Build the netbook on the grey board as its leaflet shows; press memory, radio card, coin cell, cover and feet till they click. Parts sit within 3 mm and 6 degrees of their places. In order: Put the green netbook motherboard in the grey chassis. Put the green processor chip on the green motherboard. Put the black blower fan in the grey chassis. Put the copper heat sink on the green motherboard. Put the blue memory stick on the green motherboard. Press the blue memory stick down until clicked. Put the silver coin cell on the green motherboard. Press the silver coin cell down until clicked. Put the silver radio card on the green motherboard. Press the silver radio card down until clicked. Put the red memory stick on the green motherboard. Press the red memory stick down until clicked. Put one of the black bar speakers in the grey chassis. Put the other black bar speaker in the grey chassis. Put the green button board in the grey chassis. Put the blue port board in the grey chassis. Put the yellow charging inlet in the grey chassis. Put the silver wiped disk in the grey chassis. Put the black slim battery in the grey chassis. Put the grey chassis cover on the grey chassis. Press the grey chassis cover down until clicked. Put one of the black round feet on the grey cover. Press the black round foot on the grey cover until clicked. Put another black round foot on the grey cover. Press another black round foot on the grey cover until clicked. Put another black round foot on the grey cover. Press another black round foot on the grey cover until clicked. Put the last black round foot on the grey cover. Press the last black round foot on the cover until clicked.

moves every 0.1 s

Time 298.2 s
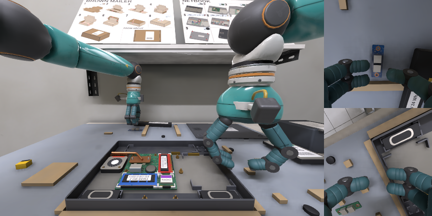C508 R538529296500600499404500527023t500479630i512519631m488519631e609453286 L471530369500600500507500600022t500520630i512481631m488481631e433467304 E500508

R523501514500448500500e517497485
R524501513500449500500e515497485
R524501513500449500500e515497485
R523502513500448500500e513498486
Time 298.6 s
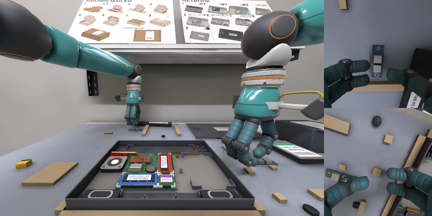C508 R548530302500600499411499454023t500479630i512519631m488519631e616452280 L471530369500600500507500600022t500520630i512481631m488481631e433467304 E500508

R523501514500448500500
R523501513500448500500
R523501513500450500500
R521501512501453500500
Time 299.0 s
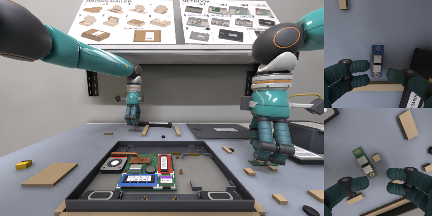C508 R558531308499600499465499406023t500479630i512520631m488519631e622453274 L471530369500600500507500600022t500520630i512481631m488481631e434467304 E500508

R517501510501461499500
R511500507500474499500
R506500504500486500500
R502501501500494500500
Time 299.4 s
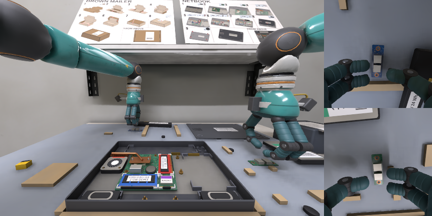C508 R562531310500600499498499400023t500479630i512520631m488519631e624453271 L471530369500600500507500600022t500520630i512481631m488481631e434467304 E500508

hold
R500500500
hold
R500503500
R499509500e500499502
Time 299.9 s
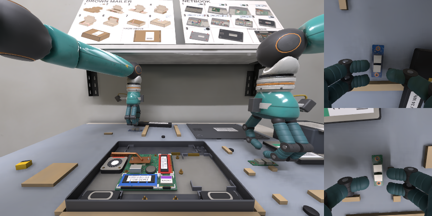C508 R562532310500600499499499400023t500479630i512520631m488519631e624453272 L471530369500600500507500600022t500520630i512481631m488481631e434467304 E500508

R499514500
R499513500
R500509500
R501505500
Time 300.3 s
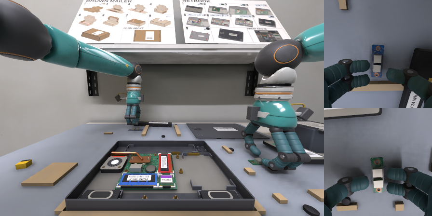C508 R562536310500600499499499400023t500479630i512519631m488519631e623454273 L471530369500600500507500600022t500520630i512481631m488481631e433467304 E500508

hold
Rt500505500i500496500m500496500
Rt500506500i500495500m500495500
Rm500495500
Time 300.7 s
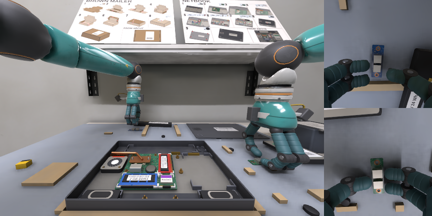C508 R562536310500600499499499400015t500484630i512516631m488516631e623454273 L471530369500600500507500600022t500520630i512481631m488481631e433467304 E500508

Rt500503500i500495500m500495500
Rt500503500i500495500m500495500
Ri500495500m500495500
Rt500503500i500495500m500495500
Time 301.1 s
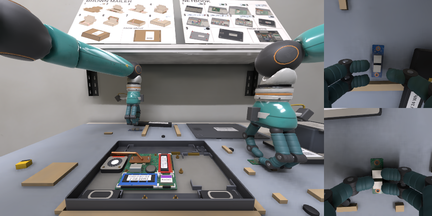C508 R562536310500600499499499400009t500486630i512512631m488511631e623454273 L471530369500600500507500600022t500520630i512481631m488481631e434467304 E500508

Rt500500499i500499499m500499499
Rt500502497i500498498m500498498
hold
R500500500t500504498i500497499m500497499
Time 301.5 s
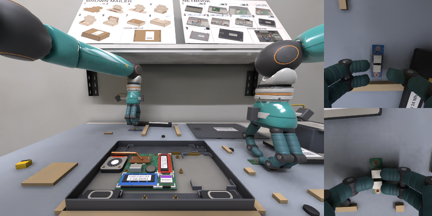C508 R562536310500600499499499400008t500485629i512511630m488511630e623454273 L471530369500600500507500600022t500520630i512481631m488481631e434467304 E500508

R500497500
R500493500
R500488500
R500483500
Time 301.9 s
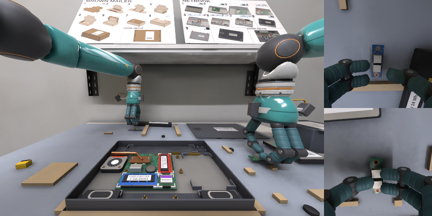C508 R562533310500600499499499400008t500486630i512511631m488511631e623453272 L471530369500600500507500600022t500520630i512481631m488481631e434467304 E500508

R499483500
R500488500
R500494500
hold
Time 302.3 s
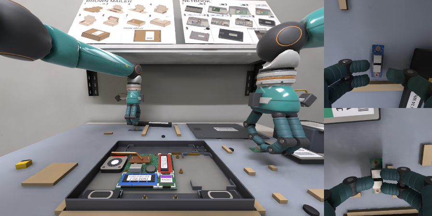C508 R562528310500600499499499400008t500486630i512511631m488511631e624451271 L471530369500600500507500600022t500520630i512481631m488481631e434467304 E500508

hold
R500500500
R499500500
R494500497
R486500494
R472500489
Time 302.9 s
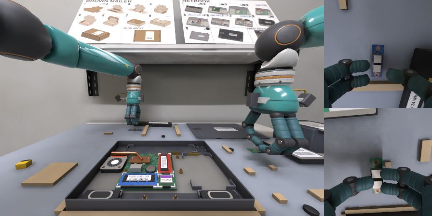C508 R559528309500600499499499400008t500486630i512511631m488511631e622451273 L471530369500600500507500600022t500520630i512481631m488481631e433467304 E500508

R458500485
R449500481500499500500e469501532
R444500479e462501535
R442500477e458502535
